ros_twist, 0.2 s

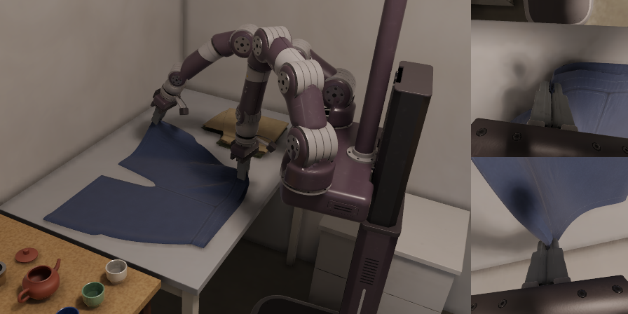R 685 -204 903, 44 -10 -89, 22 98 0, 4. L 303 -64 849, 1 -1 -100, 25 97 0, 6. Base. Camera -87 1313 1767, 25 -82 -51, -94 -33 6

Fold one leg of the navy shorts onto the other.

right_twist: {linear: {x: -0.040, y: 0.046, z: 0.063}, angular: {x: 0.00, y: 0.00, z: -0.06}}
right_gripper: {position: 0.006}
left_twist: {linear: {x: 0.005, y: 0.022, z: 0.030}, angular: {x: -0.01, y: 0.00, z: -0.07}}
left_gripper: {position: 0.000}
cmd_vel: {linear: {x: 0.000, y: 0.000}, angular: {z: 0.00}}
